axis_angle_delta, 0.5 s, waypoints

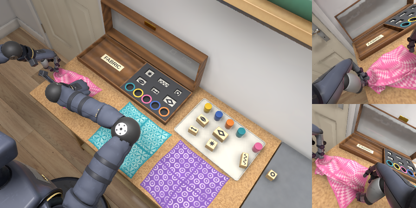R 471 129 54, -1 25 -97, 99 -14 -4, 32, tips 15 14 125, 15 79 125, 6 44 75, -10 40 66, -21 39 60. L 511 307 53, -1 -15 -99, -100 10 0, 0, tips 13 -44 122, 23 -49 125, 6 -56 122, -10 -44 56, -22 -42 51. Base. Camera 123 -504 1081, 43 27 -86, 57 -82 2

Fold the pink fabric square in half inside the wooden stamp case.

right position: 0.0 -0.1 -1.3; rotation: -0.01 0.25 0.97 0.3; gripper: 3.2; thumb: 0.0 -0.1 0.0; index: 0.0 0.0 0.0; middle: 0.0 0.0 0.0; ring: 0.0 0.0 0.0; little: 0.0 0.0 0.0
left position: 0.0 0.0 0.0; thumb: 0.4 -1.3 -0.5; index: -0.3 1.2 -0.5; middle: 0.0 0.2 -0.1; ring: 0.0 0.0 0.0; little: 0.0 0.0 0.0
